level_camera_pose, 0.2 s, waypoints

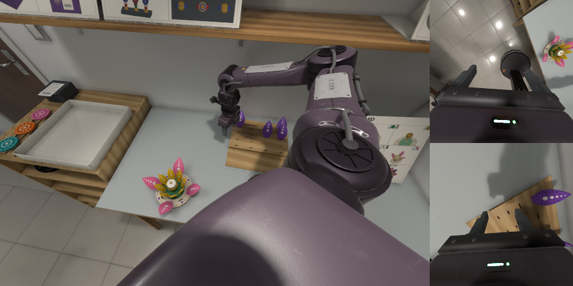R 70 612 535, 7 99 9, 58 -11 81, 60. L -461 293 -8, 0 100 0, 71 0 71, 110. Base. Head -45 54. Camera 715, 0 81 59, 100 0 0
R517653384507599509558489581060 L385573248500600500571500571110 B500500500 E500500

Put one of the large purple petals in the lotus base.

R522653391505600509586492550060
